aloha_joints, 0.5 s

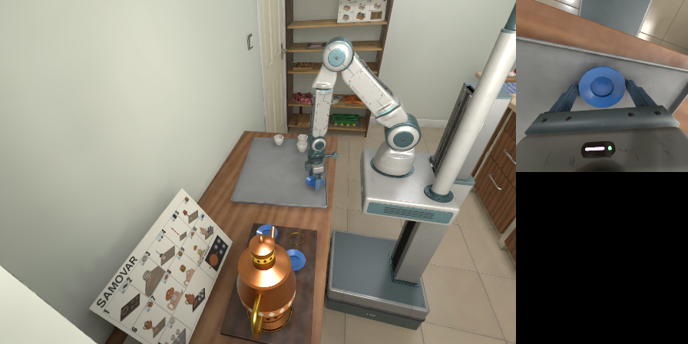R joints 2 38 2 140 -24 2 2, 373 -3 20, 0 0 -100, -37 93 0, 94. Torso joints 565. Camera 304 965 827, 27 -75 -61, -96 -28 -8
[0.036, 0.660, 0.028, 2.448, -0.417, 0.035, 0.026, 0.85, 0.565]

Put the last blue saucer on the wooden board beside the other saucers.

[0.019, 0.659, 0.016, 2.448, -0.414, 0.036, 0.031, 0.65, 0.565]
